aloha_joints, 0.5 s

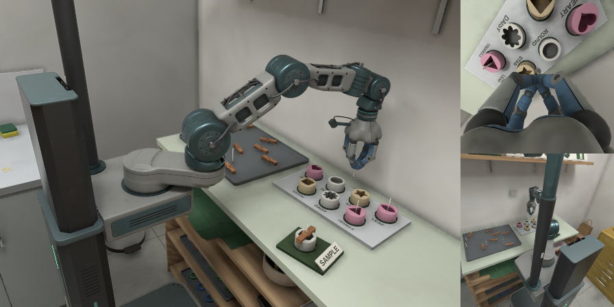R joints 42 -26 49 57 0 74 -20, 670 -252 138, 0 0 -100, 100 7 0, 0, tips 0 -6 157, 8 0 157, 0 10 158, -9 0 158. Torso joints 590. Base. Camera -273 -868 713, 51 72 -47, 82 -57 3
[0.740, -0.461, 0.860, 0.996, 0.002, 1.286, -0.348, 0.00, 0.000, -0.006, 0.157, 0.008, 0.000, 0.157, 0.000, 0.010, 0.158, -0.009, 0.000, 0.158, 0.590, 0.000, 0.000, 0.000]

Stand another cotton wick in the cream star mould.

[0.746, -0.390, 0.925, 0.918, 0.015, 1.296, -0.436, 0.00, 0.000, 0.003, 0.152, -0.007, 0.002, 0.148, 0.000, -0.007, 0.148, 0.007, 0.002, 0.149, 0.590, 0.000, 0.000, 0.000]
